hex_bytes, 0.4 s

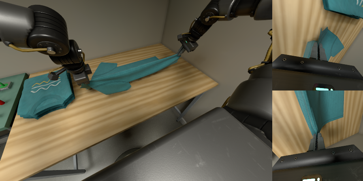R 306 352 629, -16 94 31, -41 -35 84, 4. L -260 353 352, -16 94 31, -41 -35 84, 4. Base. Head -25 51. Camera 1333, 0 77 63, 100 0 0

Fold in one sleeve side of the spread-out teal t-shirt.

7FD62A8DB7C1805803FFF7FB61D8D87B77F47FEF6D800800800800800
